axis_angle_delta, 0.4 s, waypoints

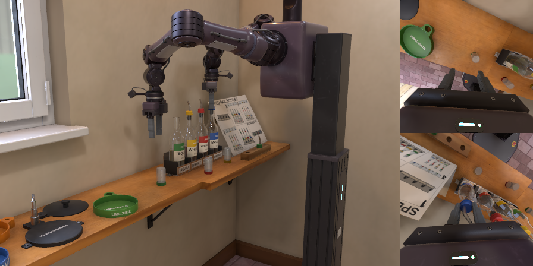R 478 -114 258, 0 0 -100, -53 85 0, 27. L 424 368 212, 0 0 -100, 26 -97 0, 54. Base. Camera -502 1476 496, 54 -82 -19, -84 -55 0

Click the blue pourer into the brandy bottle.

right position: 0.0 0.1 -1.1; rotation: 0.80 -0.59 0.02 0.1; gripper: 0.0
left position: -0.1 0.0 0.0
base: 0.0 0.0 0.0
